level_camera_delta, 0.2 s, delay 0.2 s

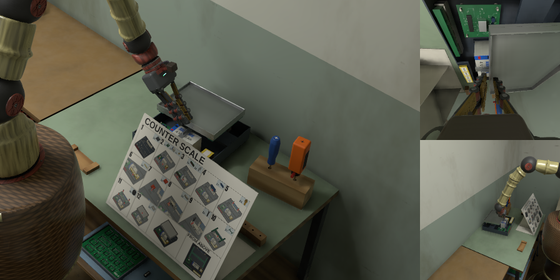R 14 1225 1496, 56 77 -32, 56 -7 82, 16. Base. Camera 1367, 5 66 75, 100 -8 0

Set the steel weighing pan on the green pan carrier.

R496467502500500500540 B500500500
